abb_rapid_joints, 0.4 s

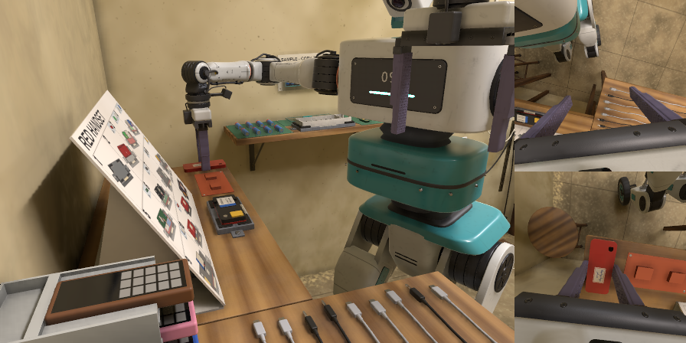R joints 98 102 -94 115 -90 94 -144, 300 -498 14, 0 0 -100, 39 92 0, 53. L joints 134 48 -92 121 131 -100 76, 293 179 219, 0 0 -100, 0 100 0, 128. Torso joints 283. Base. Camera 819 423 358, -58 -74 -34, -78 62 -4
T_ROB_R: MoveAbsJ [98.1,102.3,-93.8,115.5,-89.7,94.3,-144.0], vmax, fine, tool0;
T_ROB_R: g_MoveTo 53.0;
T_ROB_L: MoveAbsJ [134.1,48.4,-92.2,121.2,131.5,-100.4,76.2], vmax, fine, tool0;
T_ROB_L: g_MoveTo 128.0;
Set_torso [282.8];
Set_base [0.0,0.0,0.0];

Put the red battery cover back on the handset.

T_ROB_R: MoveAbsJ [98.9,101.9,-91.4,115.3,-88.5,97.2,-143.8], vmax, fine, tool0;
T_ROB_R: g_MoveTo 43.1;
Set_base [-0.1,0.0,0.0];
